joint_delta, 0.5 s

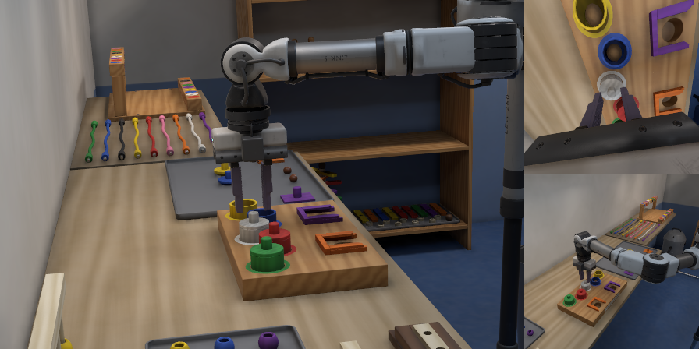R joints -71 98 92 85 82 89 76, 748 268 92, -1 0 -100, -100 1 1, 33. Torso joints 670. Base. Camera 920 1574 481, -14 -96 -25, -99 15 -5

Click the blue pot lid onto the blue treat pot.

R541520474598481511357500 B500500500
